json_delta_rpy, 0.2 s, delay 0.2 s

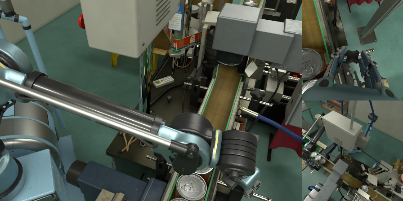R 712 750 885, -13 39 -91, 95 31 0, 50. Camera 971 373 1553, -68 27 -68, 37 93 0

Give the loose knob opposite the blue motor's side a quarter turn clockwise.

{"arm": {"position": {"x": -0.4, "y": -0.1, "z": 0.0}, "rotation": {"roll": -0.1, "pitch": 0.1, "yaw": -8.3}, "grip": 0.33}}
